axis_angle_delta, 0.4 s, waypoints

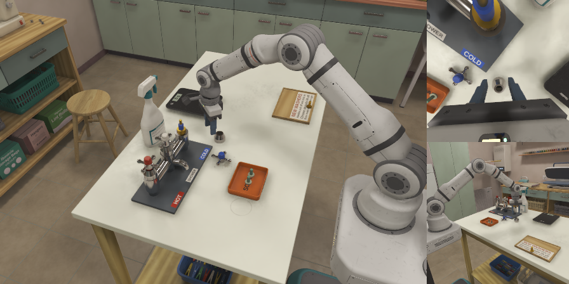R 669 -213 77, 1 -1 -100, 69 -73 1, 46. Base. Camera 279 728 900, 28 -70 -66, -93 -36 -1

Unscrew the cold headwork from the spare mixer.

position: 8.1 8.3 10.1; rotation: -0.01 0.01 1.00 23.7
base: 0.0 0.0 0.0
